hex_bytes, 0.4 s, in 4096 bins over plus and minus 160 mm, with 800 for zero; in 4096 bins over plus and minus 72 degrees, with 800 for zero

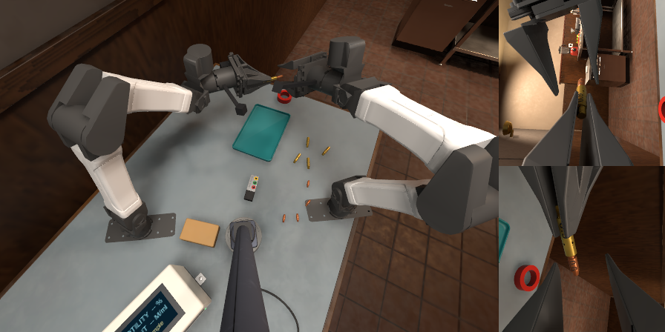R 93 401 511, -45 39 80, -15 -92 37, 44. L 52 408 495, 93 4 38, -7 99 8, 9. Camera 626, 0 88 47, 100 0 0

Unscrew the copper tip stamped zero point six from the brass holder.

8027FC7F795B80D8186867C47527F97FF7D5D90FFF
